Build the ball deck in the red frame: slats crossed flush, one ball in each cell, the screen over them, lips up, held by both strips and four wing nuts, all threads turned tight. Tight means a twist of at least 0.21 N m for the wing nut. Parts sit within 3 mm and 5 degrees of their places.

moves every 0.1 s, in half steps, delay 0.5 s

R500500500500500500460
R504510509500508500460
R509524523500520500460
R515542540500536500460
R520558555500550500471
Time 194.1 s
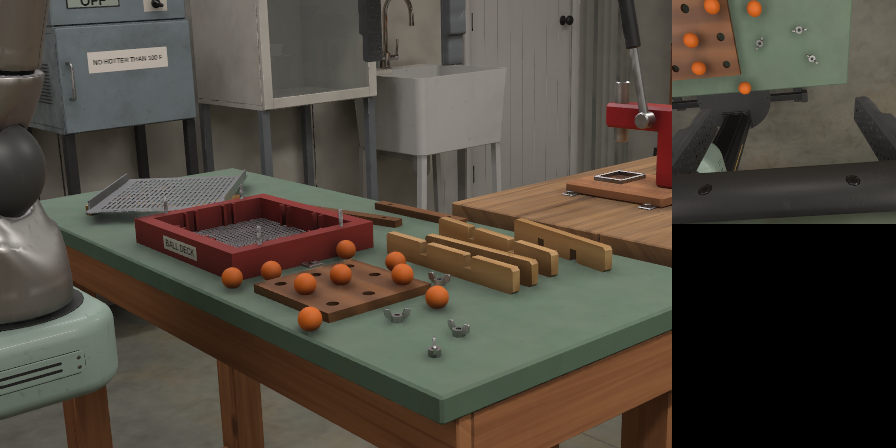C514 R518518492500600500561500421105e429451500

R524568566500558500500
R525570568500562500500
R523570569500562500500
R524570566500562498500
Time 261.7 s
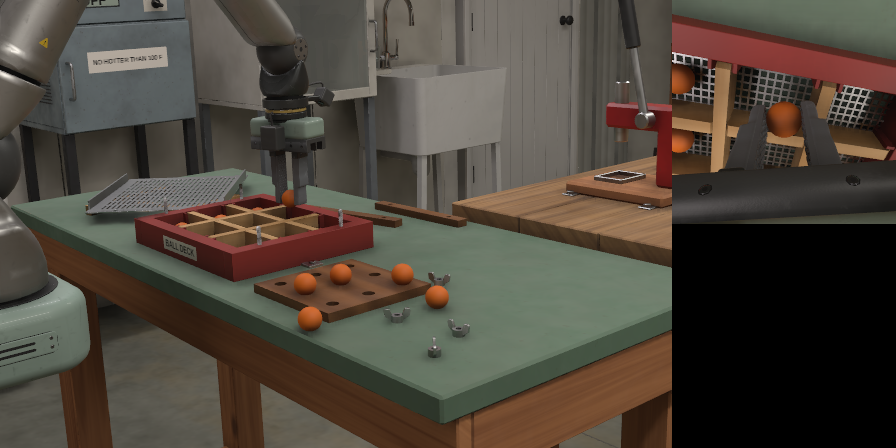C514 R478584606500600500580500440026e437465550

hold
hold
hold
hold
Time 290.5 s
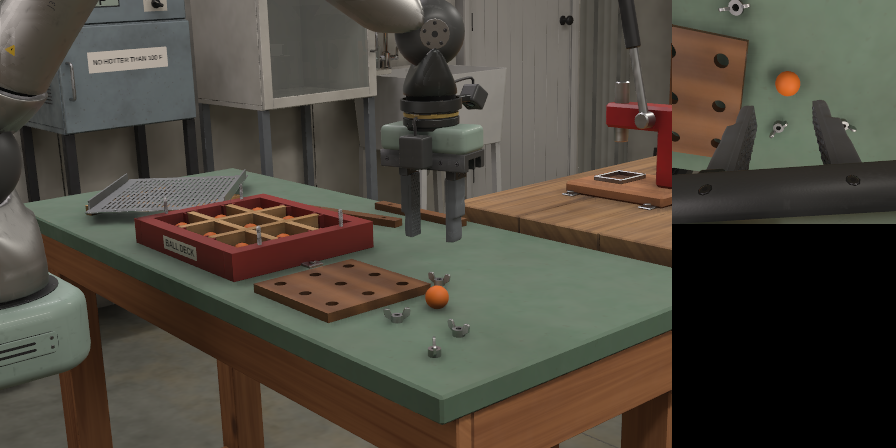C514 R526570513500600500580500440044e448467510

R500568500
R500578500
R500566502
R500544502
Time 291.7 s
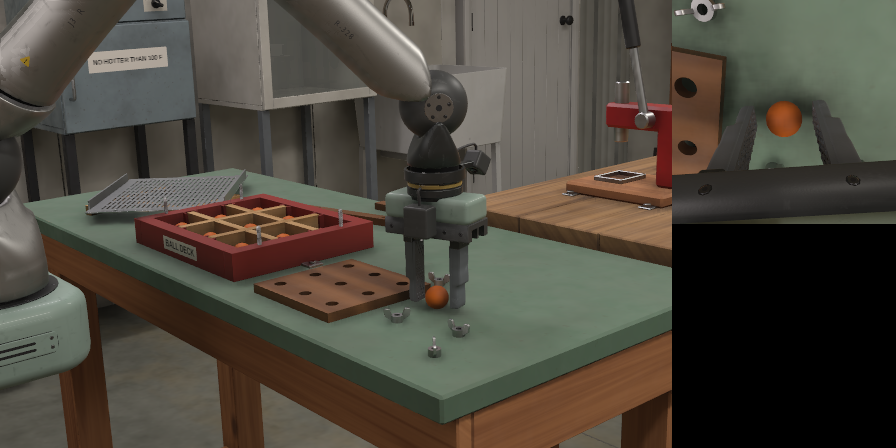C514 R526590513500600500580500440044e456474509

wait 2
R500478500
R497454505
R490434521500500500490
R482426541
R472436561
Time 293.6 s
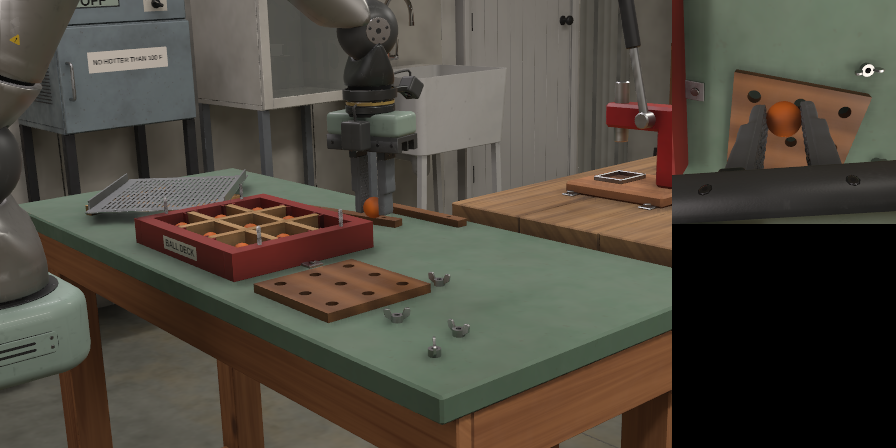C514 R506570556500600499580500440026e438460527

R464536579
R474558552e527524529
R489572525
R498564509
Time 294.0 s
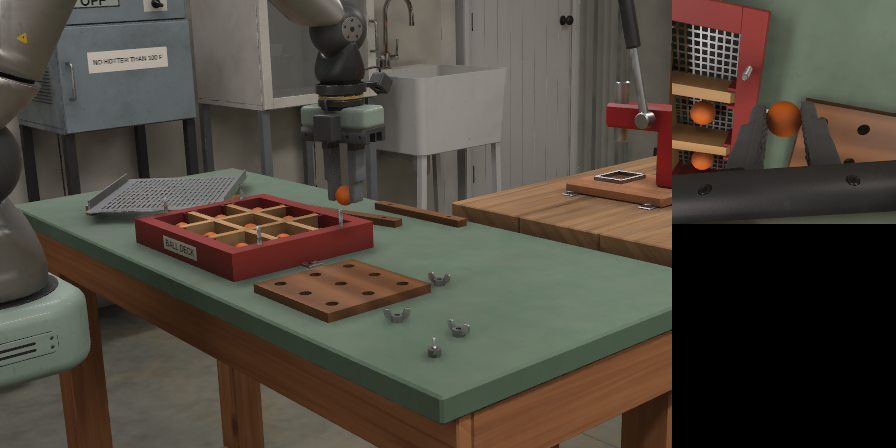C514 R497571576500600499580499440026e436460535

R498544502
R500524500
R500510500500500500511
R500502500
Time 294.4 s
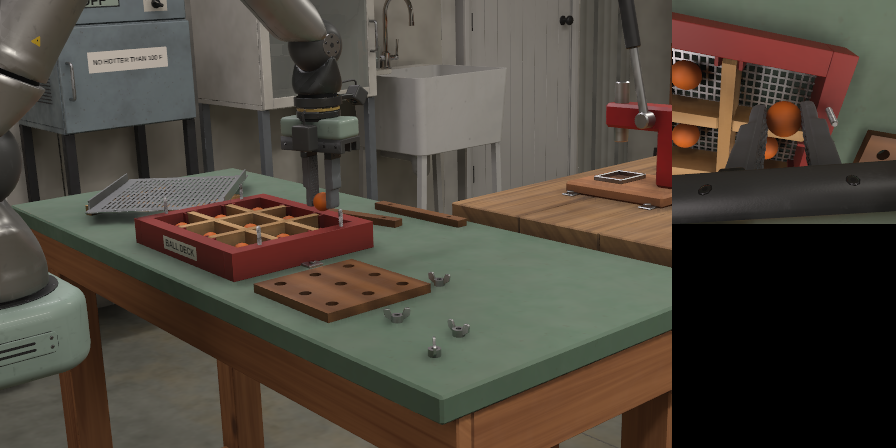C514 R491582588500600499580500440026e441465542

hold
hold
hold
hold
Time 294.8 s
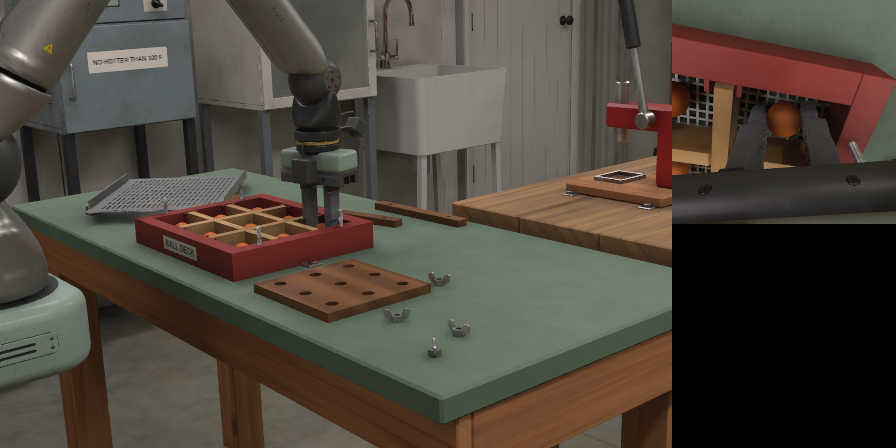C514 R491589589500600500580500440037e444467544

R500478500
R500454502
R493432514500498500500
R486422530500494500485
R473434555500488500500
R465456577500486500500
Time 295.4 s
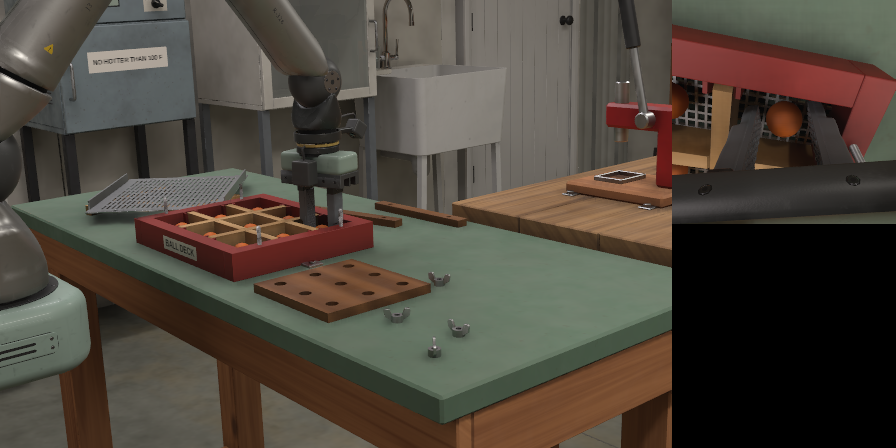C514 R491589589500600500580500440037e443467544

R460476590500484500500
R458486591500482500500
R458490591500482500500
R456492593500482500500
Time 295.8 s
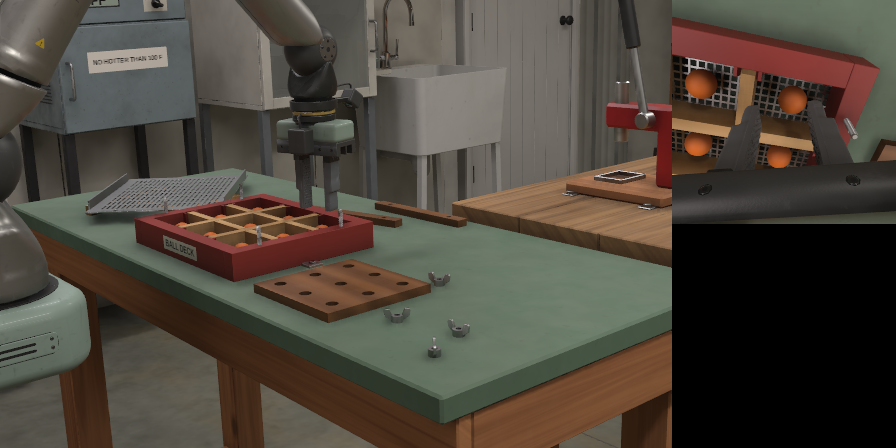C514 R489573593500600500582500443022e436462543

R456492593500484500500
R458492593500484500500
R458492593502482500500
R456492593502482500500
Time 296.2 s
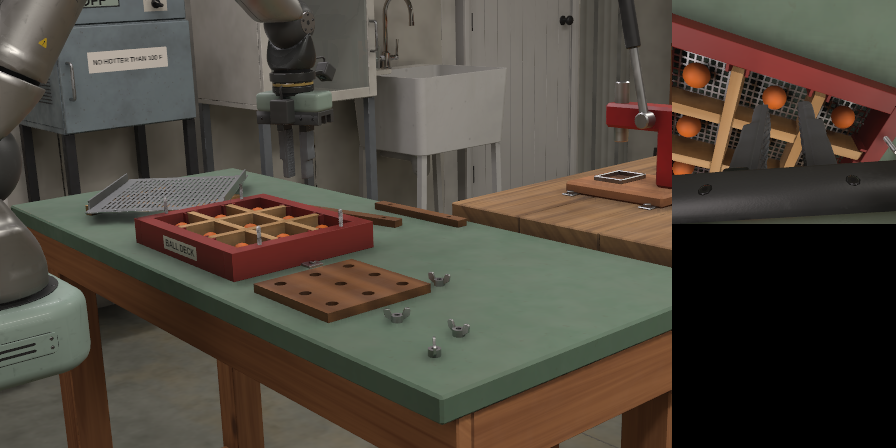C514 R480568613501600500589499454022e435464551

R456492593500482500500
R458492593500482500500
R458492593500482500500
R458492593500484500500
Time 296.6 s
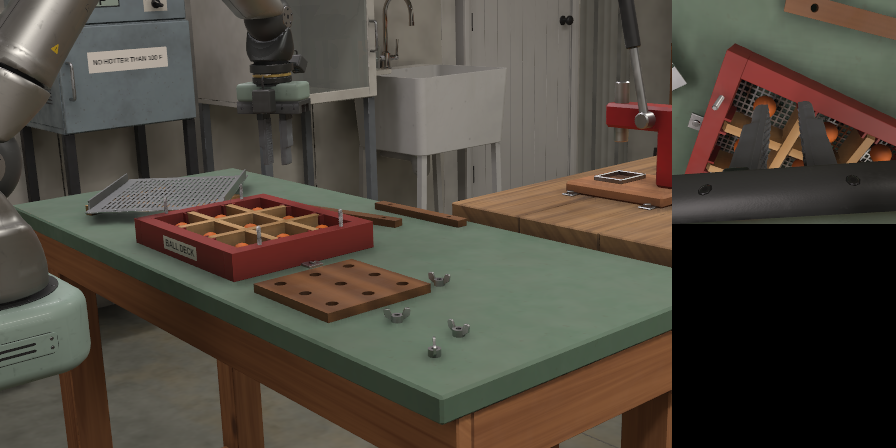C514 R471566633500600500594499466022e435469562

R458492591502484500500
R459492586502484500500
R467494568500486500500
R479498547500490500500
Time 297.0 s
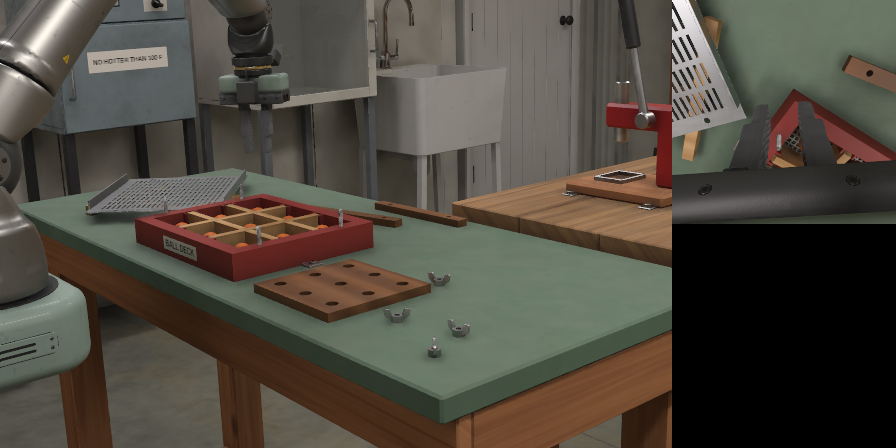C514 R462564654500600500598500479022e434478575

R490498522
hold
hold
hold
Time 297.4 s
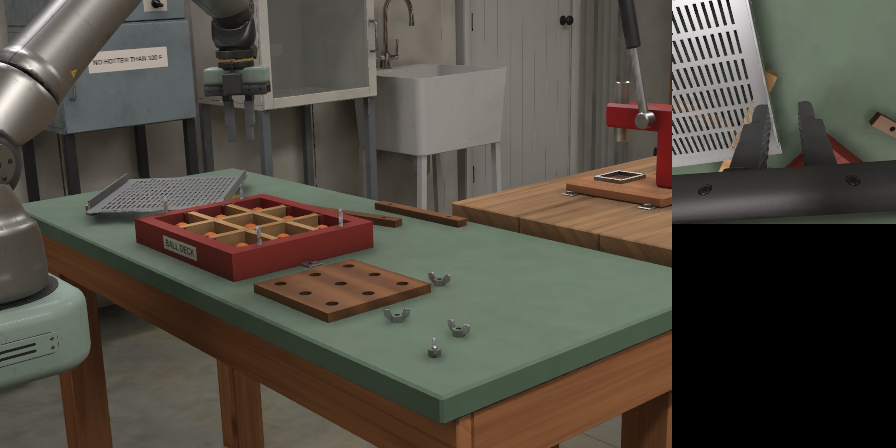C514 R452562675500600500600500492022e430489588

R502516502
R504534501
R506558499500498500500e515516503
R505572497e519520504
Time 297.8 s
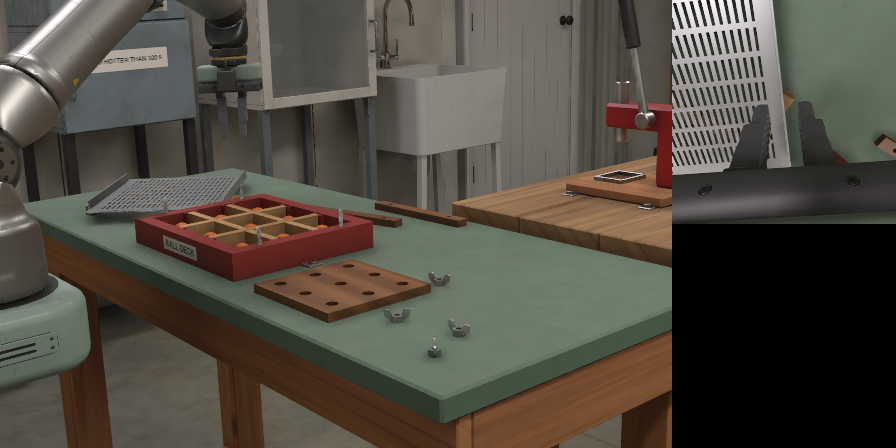C514 R451562677500600500600500494022e430491590

R505576497
R502568500
R500552500
R500536500
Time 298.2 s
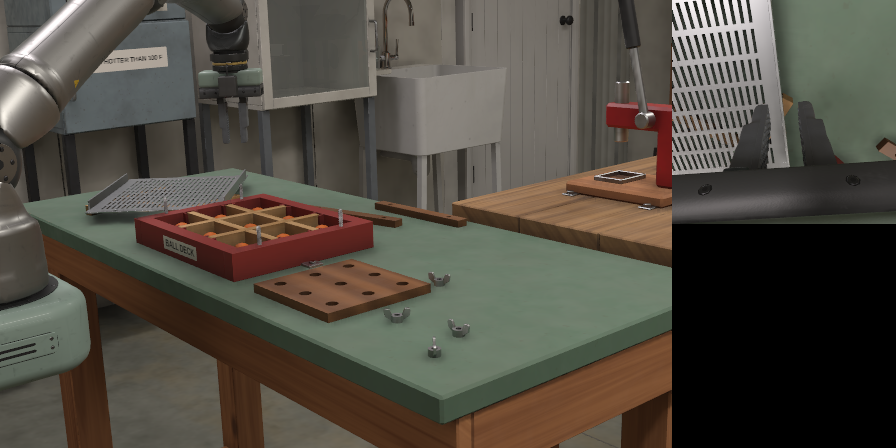C514 R451569678500600500600500495022e431493591

R500528498
R500528498498500500478
hold
hold
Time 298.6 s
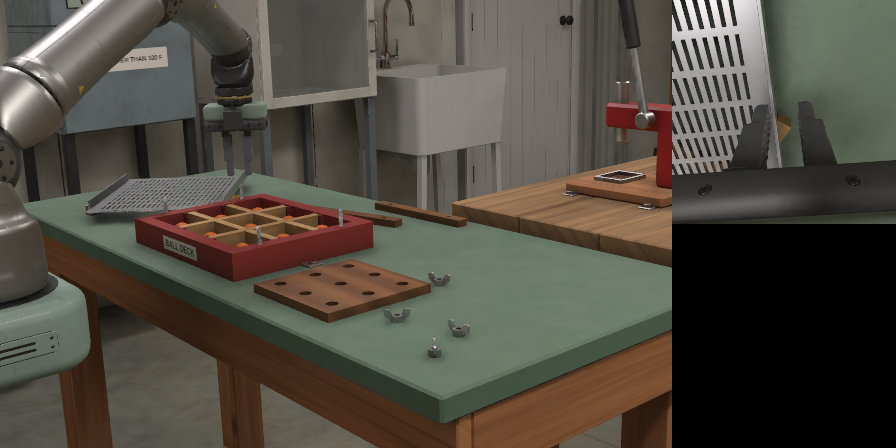C514 R452583677500600500600500495022e433498593

hold
R507526496
hold
hold
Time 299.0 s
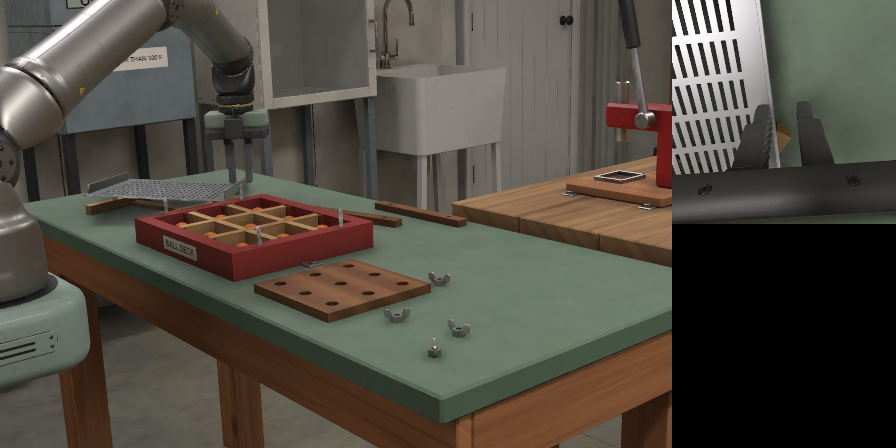C514 R451583678500600501600500495000e433498593

R509518496
R507510496
R507500496
R507490496500500498522
R503478497
R496470499
R490464500
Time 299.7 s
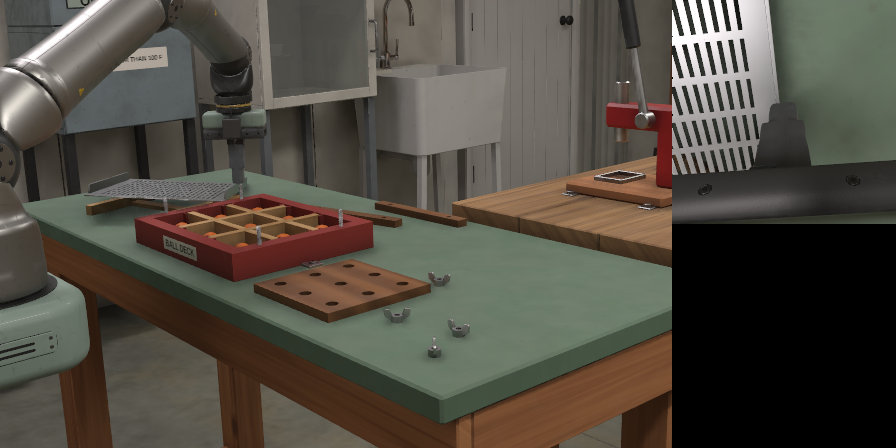C514 R451583678499600500600501495000e433499593

R488466502
R490480502
hold
R500500500
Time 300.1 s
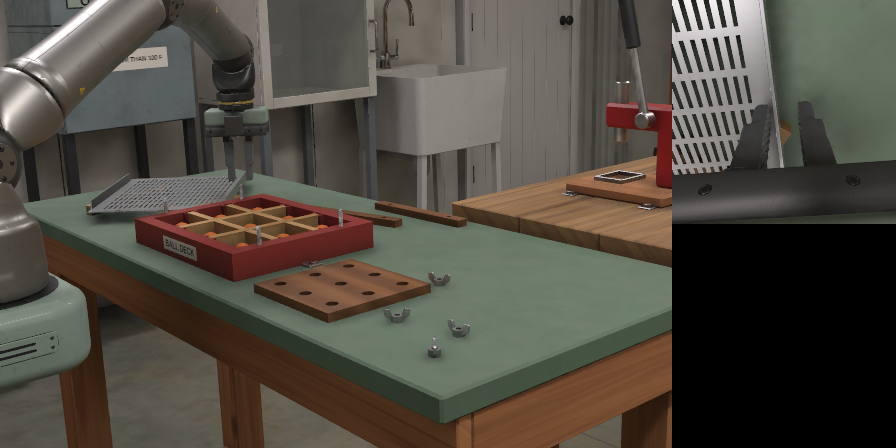C514 R452579677500600500600500495022e433496592

hold
R500502500
R502514500
R504526499
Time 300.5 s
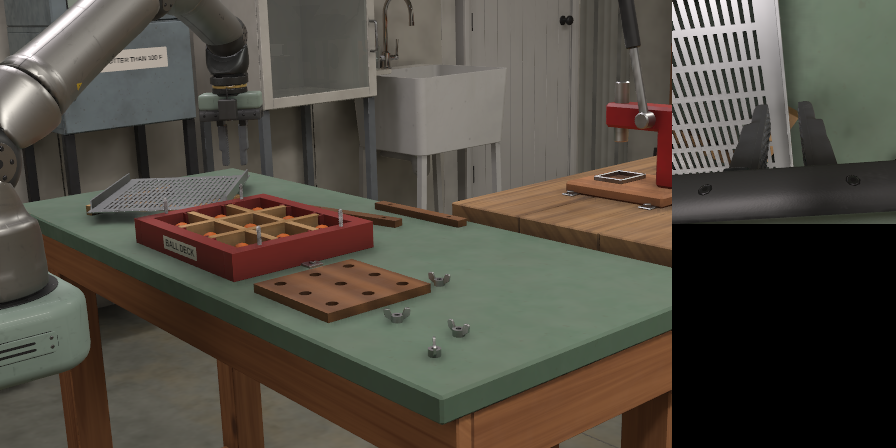C514 R450575677500600500600500495022e431494591

R504538499
R502544500
R502538502
R502528502
R500516500
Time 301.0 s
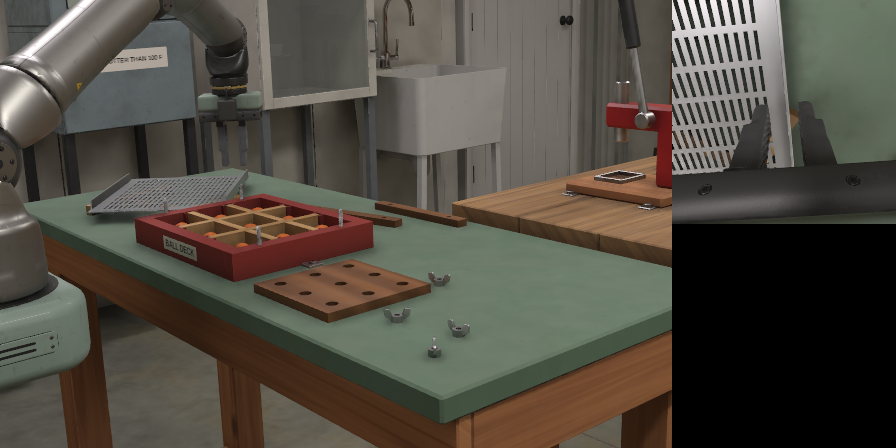C514 R450577677500600500600500495022e432495592

R500508500
R500502500
hold
hold
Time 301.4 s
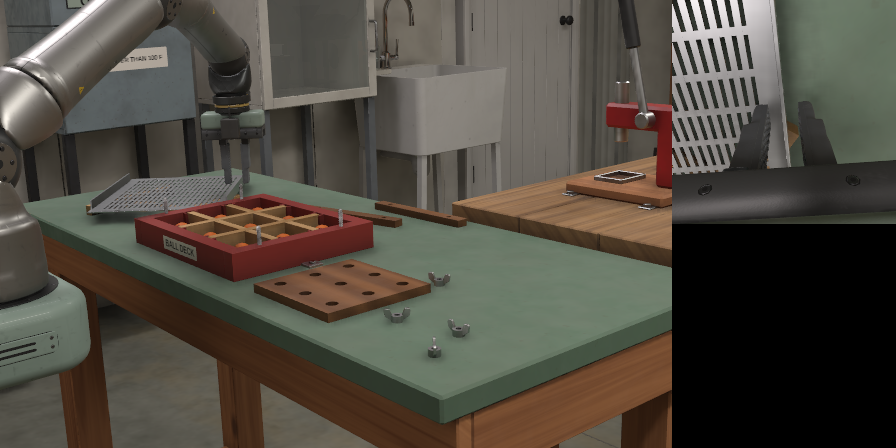C514 R451585677500600500600500495022e433498593

R500500500500500500478
hold
hold
hold
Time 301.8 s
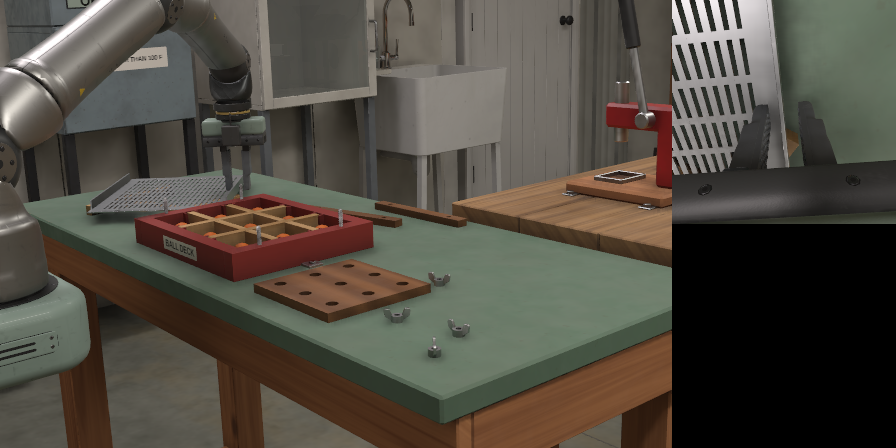C514 R451587677500600500600500495022e433499593

hold
hold
R500478500
R502454498
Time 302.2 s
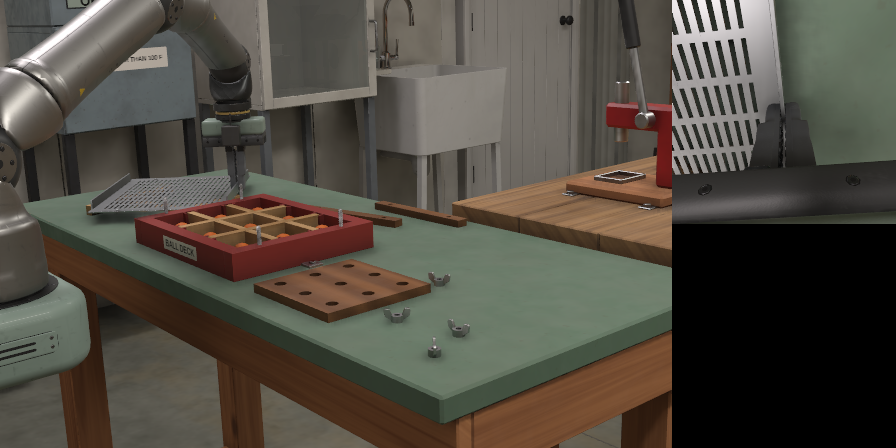C514 R451587677500600500600500495003e433499593

R504436491500496502500
R512432481500494502500
R520440471499492504500
R523452462499488504500
R530468457498486502500
R531476453500486502500
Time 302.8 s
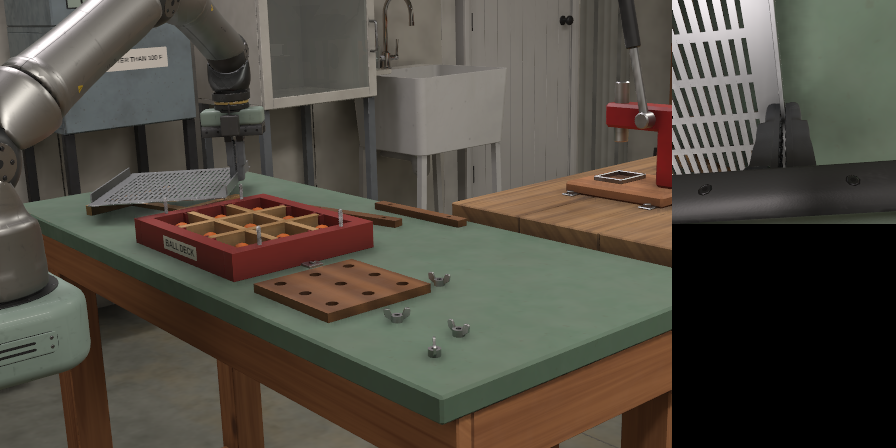C514 R452577676501600500600499497003e432495591

R530484451501486504500
R532490450499486504500
R530496451499484504500
R530498451498484502500e525486462
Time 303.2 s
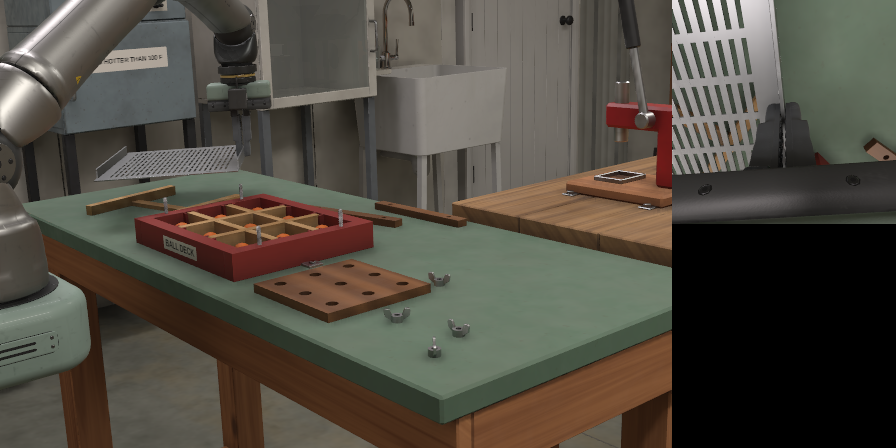C514 R457568669501600499600499505003e434487584

R530498451498484502500
R530500449499486504500
R530498449499486504500
R528496449498484502500
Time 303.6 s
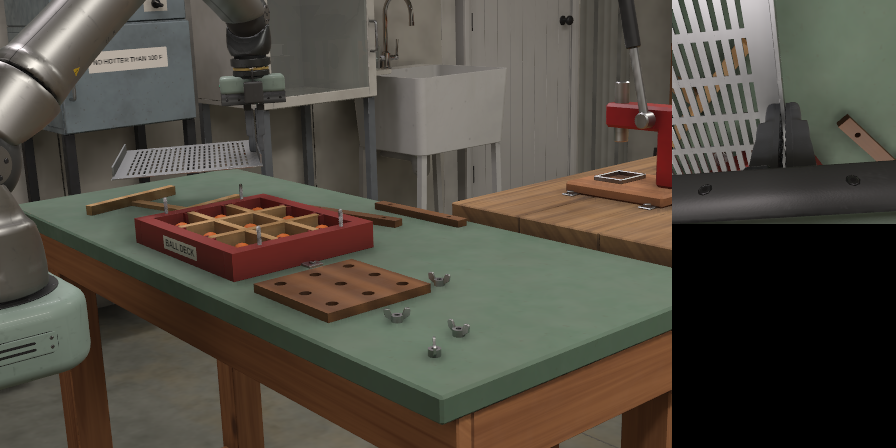C514 R464566658500600500599500517003e438481575

R528498449498484502500
R528498449499486504500
R528500449499486504500
R526498450499484504500
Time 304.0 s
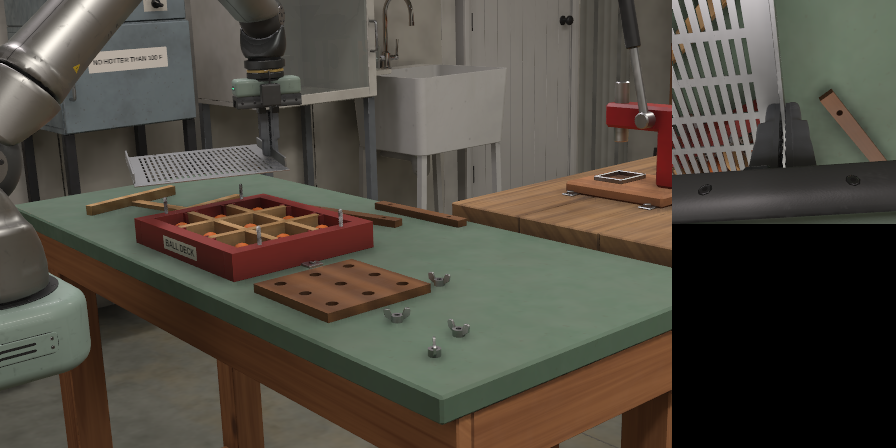C514 R471566647500600499596500529003e442477567

R524498448499484504500
R526498448498486502500
R526498448498486502500
R526500448497486505500
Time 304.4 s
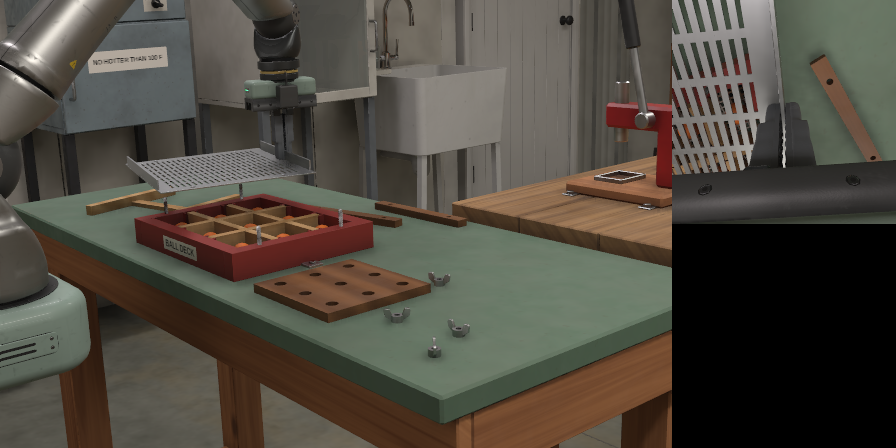C514 R478566634500600499591501542003e444474559

R526504448497486505500
R523512452498486502500
R513524467498490502500
R506532482
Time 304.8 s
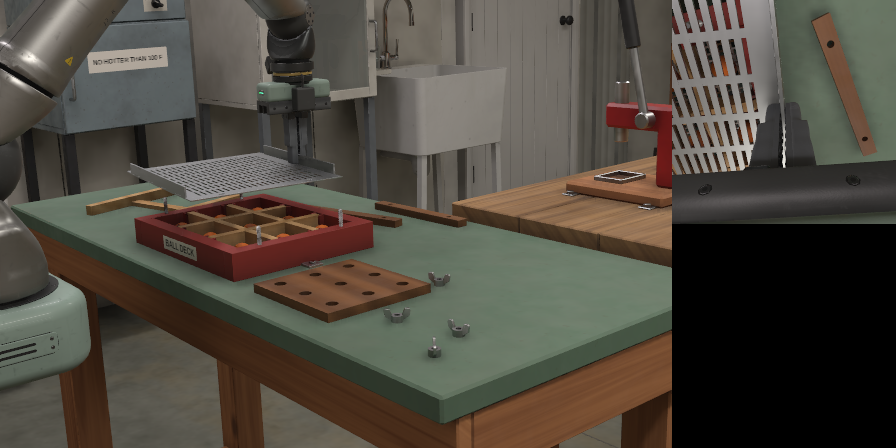C514 R482566624499600499586501551003e445471551

R501524494
hold
hold
R500498500498498502500
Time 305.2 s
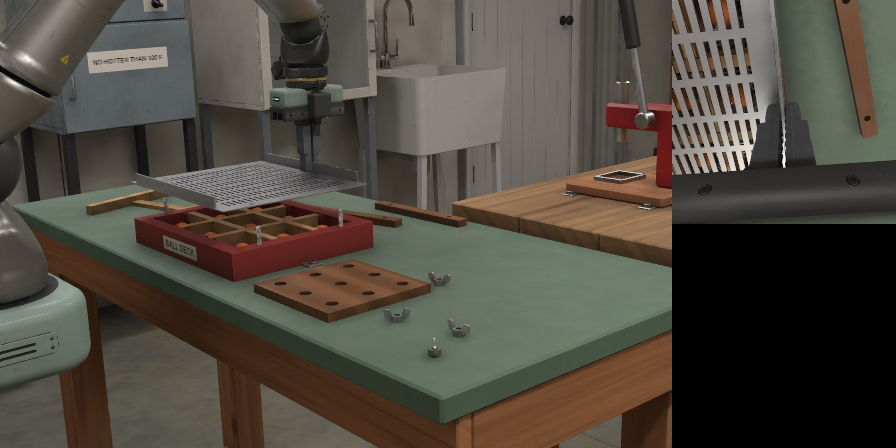C514 R487571614498600499580502560003e447470545

hold
hold
R498500498
R498504498
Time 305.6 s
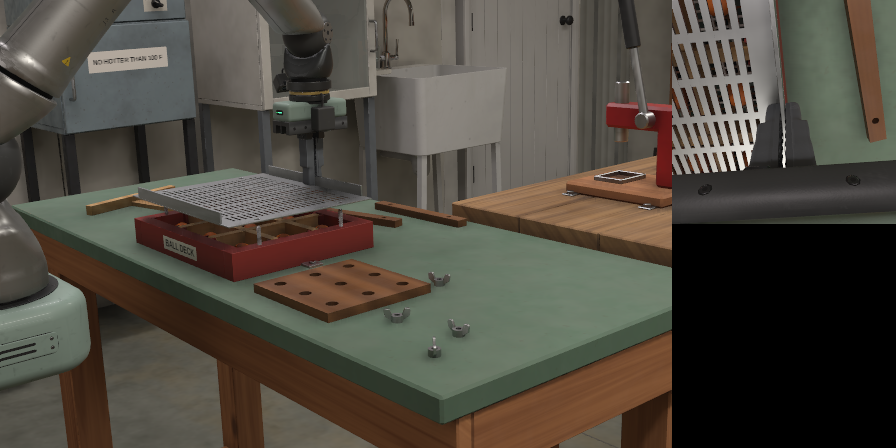C514 R488573614498600499580502560003e448471546

hold
R498500498
hold
hold
hold
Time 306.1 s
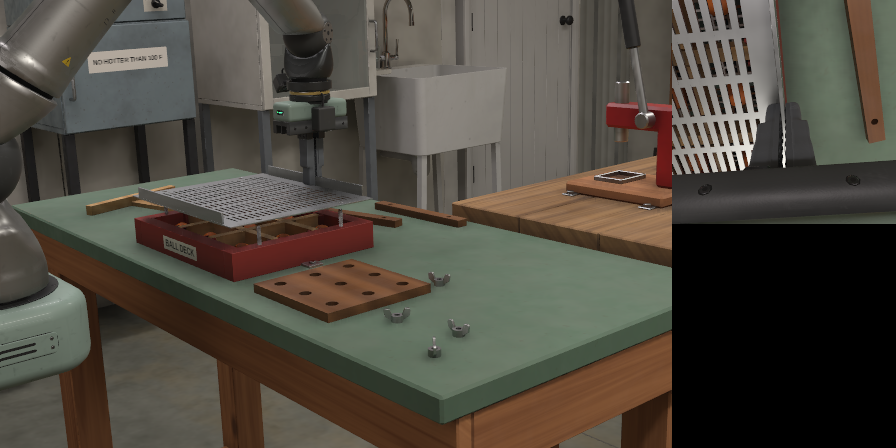C514 R487573614498600499580502561003e448471546

R500504500
R500508500
R498510500
R498508498
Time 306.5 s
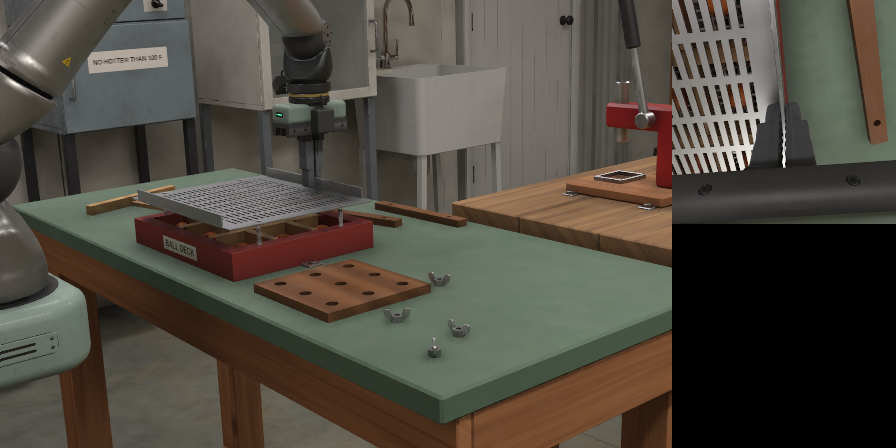C514 R487574614498600499580502561003e448471546

R500510498
R500510498
R498510500
R498508500
R500508498
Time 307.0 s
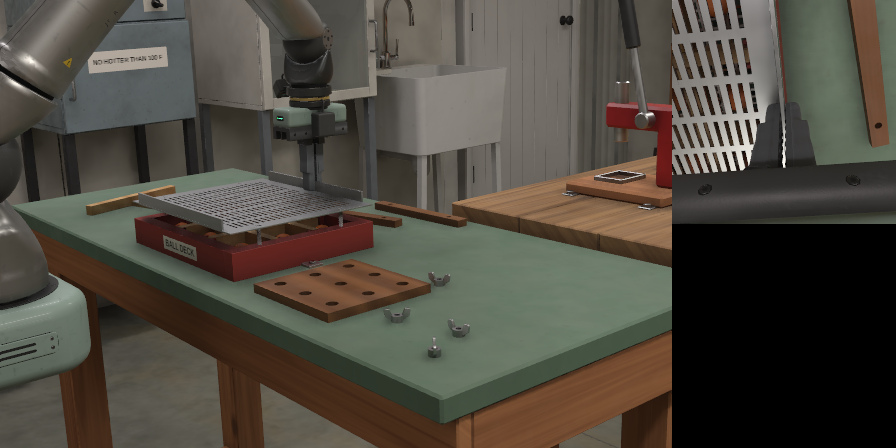C514 R487576614498600499580502561003e449472546

R500510498
R500510500
R500510500
R500506498
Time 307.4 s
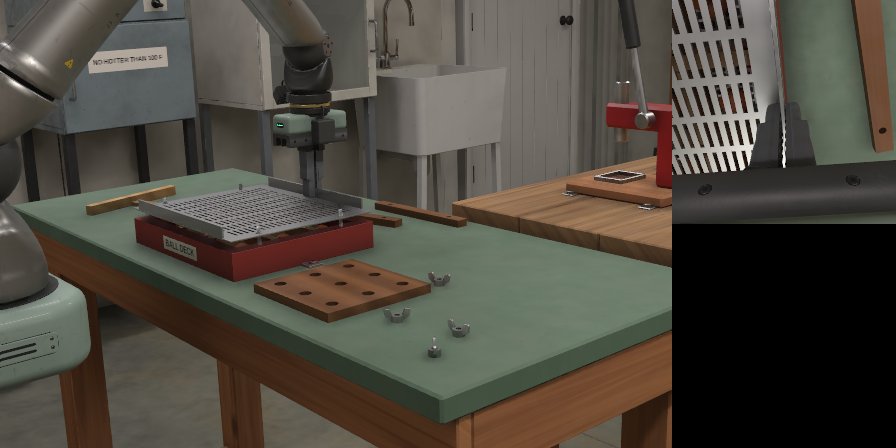C514 R487578614498600499580502561003e450473547

hold
hold
R500498500
hold
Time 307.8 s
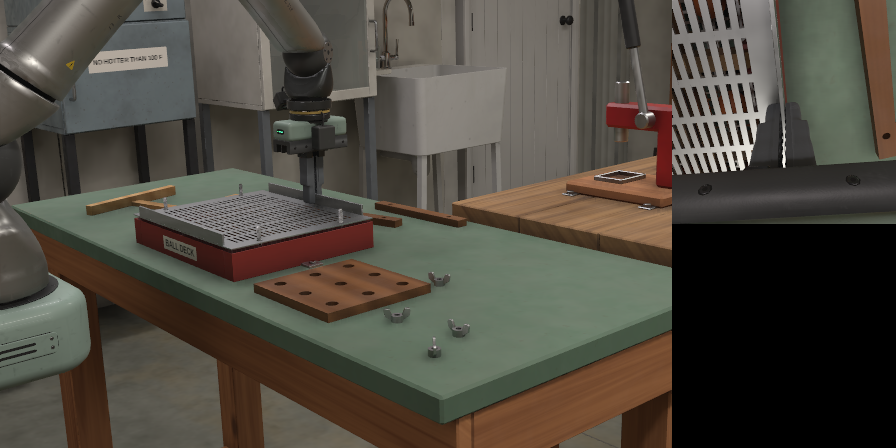C514 R487581614498600499580502561003e451474548

hold
hold
R500500500500500500519
hold
hold
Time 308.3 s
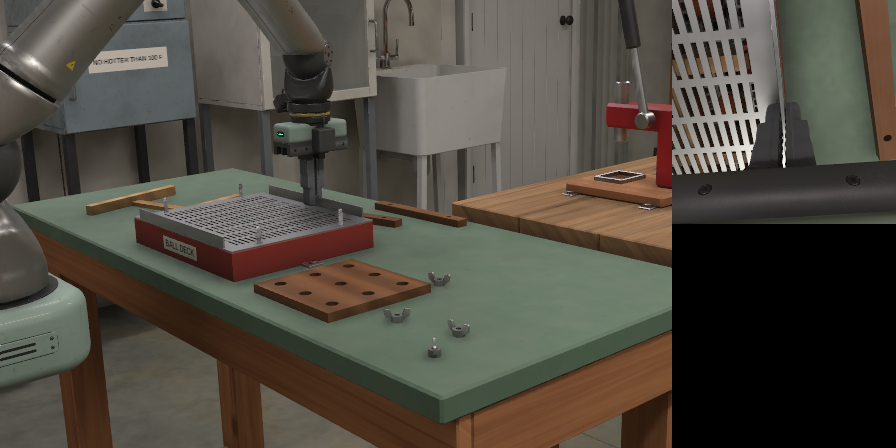C514 R487581614498600499580502561003e451474548

hold
hold
hold
hold
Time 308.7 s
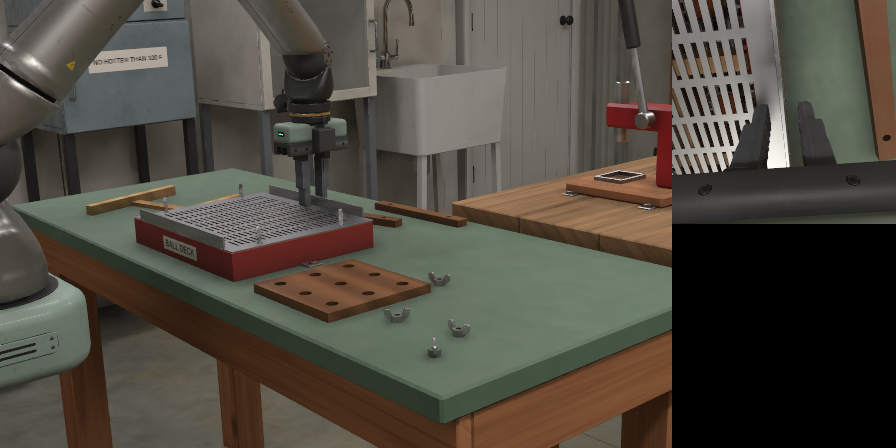C514 R487581614499600499580502561022e451474548

hold
R498500500
R498500500500500498500
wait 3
R500484500
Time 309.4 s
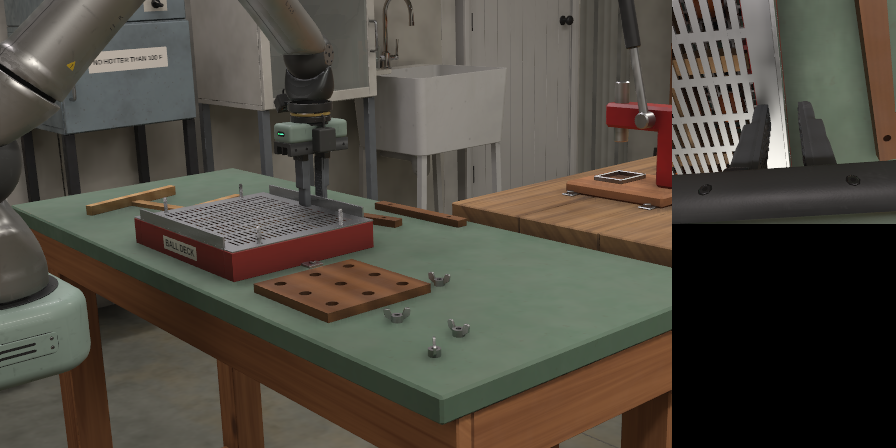C514 R487581614498600499580502561022e451474548

R502466500502498500518
R516452509502494500500
R535450521500490500500
R555468535500484500500
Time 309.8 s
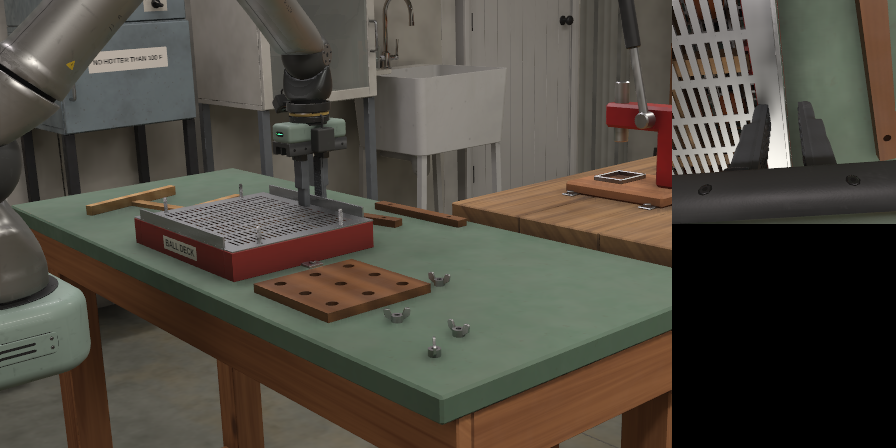C514 R487581614499600498580502561022e451474548

R568490543502478500500
R570514542502478500500
R561530538500482498500
R536536523500488498500
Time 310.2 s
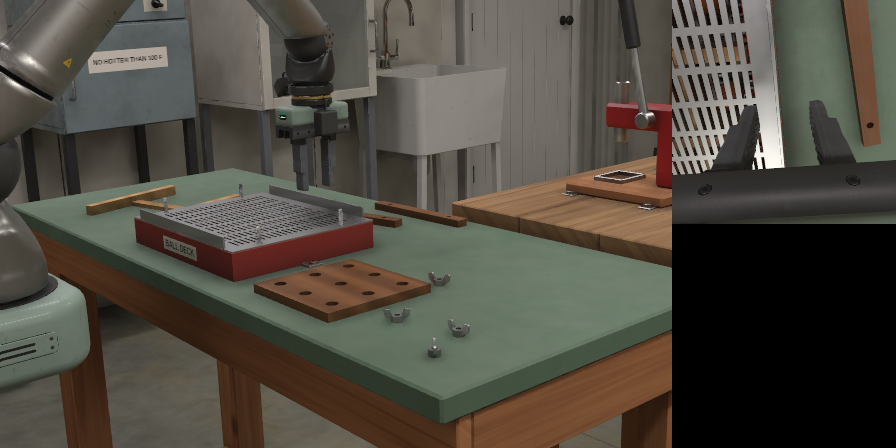C514 R491572616499600499577501564040e450473547

R512534510
R502518502
R500508502
hold
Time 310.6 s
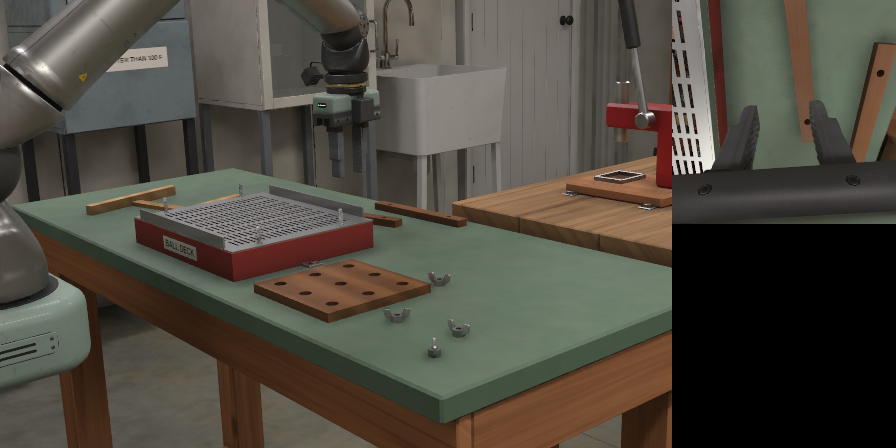C514 R506574626500600499565501576040e459485554

hold
R498514498
R498528498
R500542498
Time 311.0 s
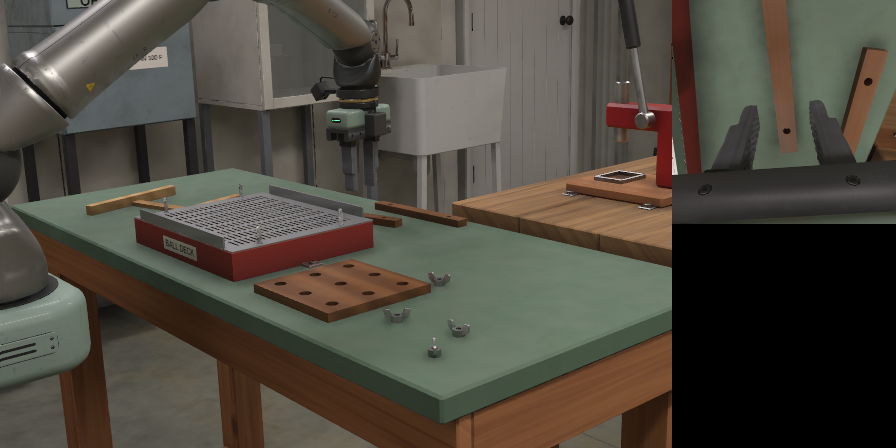C514 R507578626500600500565500576040e460488555

R500548500
R500542500
R500530500
R500516500
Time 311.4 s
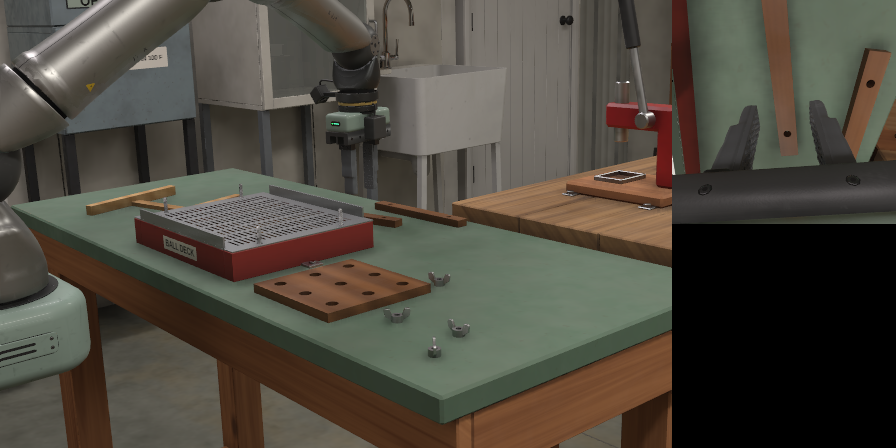C514 R507581626500600500565500576040e461489556

R500508500
hold
hold
R500500500500500500460
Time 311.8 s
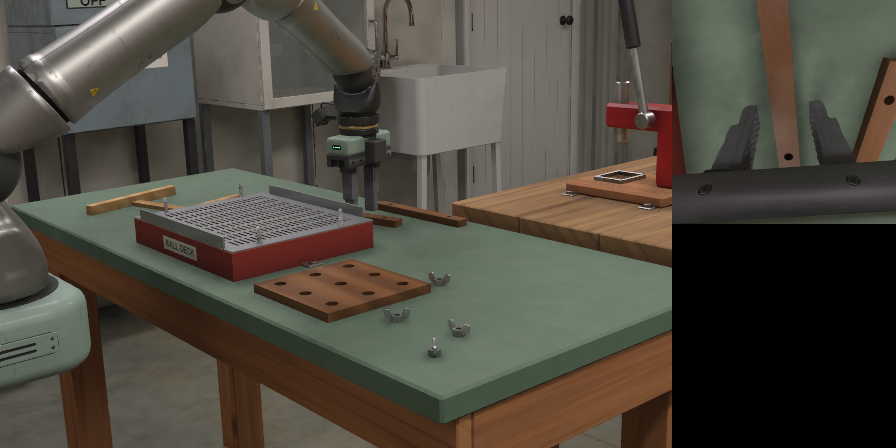C514 R507590626500600500565500576040e463492557

hold
hold
hold
hold
hold
